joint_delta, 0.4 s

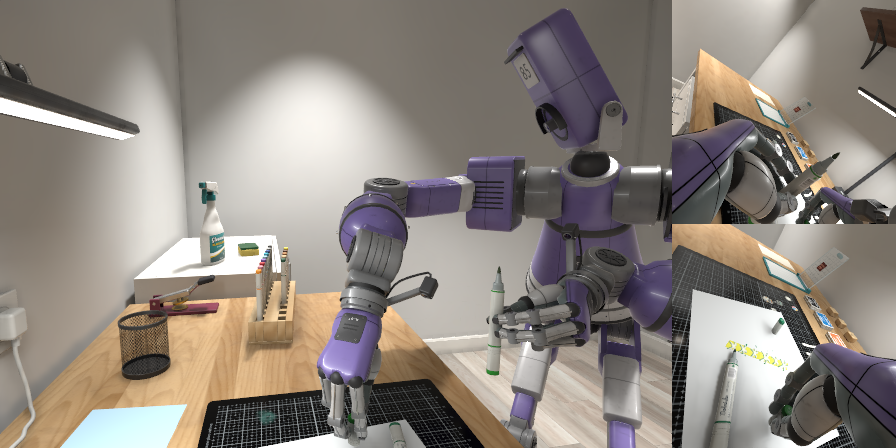R joints -56 143 79 68 75 -45 30, 715 -206 44, 0 0 -100, 99 16 0, 3, tips 14 36 125, 24 51 125, 5 56 125, -10 43 55. L joints 87 27 -71 120 -10 -69 151, 579 -67 164, 53 -81 -24, -83 -56 3, 6, tips 14 -35 124, 24 -56 125, 6 -57 125, -11 -43 56. Torso joints 282. Camera 1106 33 361, -82 -56 -13, -57 82 0

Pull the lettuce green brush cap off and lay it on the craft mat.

R491502495496495511504497t499509497i499498499m500491496r500500500 L500500500500500500500494t503476491i497512495m499510495r500500500
